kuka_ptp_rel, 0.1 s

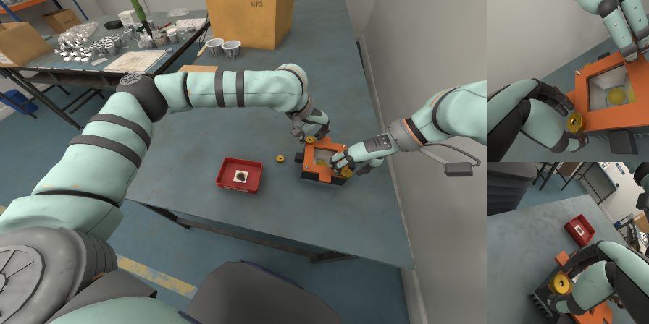R joints 92 65 -73 104 139 -70 -33, 489 -101 90, 0 0 -100, -23 97 0, 37, tips 13 15 104, 18 64 105, 3 64 105. L joints 97 48 -74 98 92 -61 39, 574 3 89, 0 1 -100, -61 79 1, 37, tips 13 -15 104, 18 -64 105, 3 -64 105. Torso joints 132. Base. Camera 215 31 465, 49 29 -82, 36 -92 -11

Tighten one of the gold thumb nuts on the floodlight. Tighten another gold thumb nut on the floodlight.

R: PTP_REL {A1 0.33, A2 -2.23, A3 0.19, A4 -2.85, A5 3.31, A6 -5.75, A7 -4.09}
R: GRIP(31.3)
R: SET_thumb({thumb_x 0.0, thumb_y 5.4, thumb_z 1.0})
R: SET_index({index_x 0.0, index_y -4.2, index_z 1.0})
R: SET_middle({middle_x 1.0, middle_y -5.0, middle_z 0.0})
L: PTP_REL {A1 0.91, A2 -0.76, A3 -1.26, A4 1.01, A5 -3.26, A6 -3.42, A7 11.02}
L: GRIP(31.4)
L: SET_thumb({thumb_x -0.2, thumb_y -4.9, thumb_z 0.0})
L: SET_index({index_x 0.0, index_y 4.1, index_z 0.0})
L: SET_middle({middle_x 0.0, middle_y 4.9, middle_z 0.0})
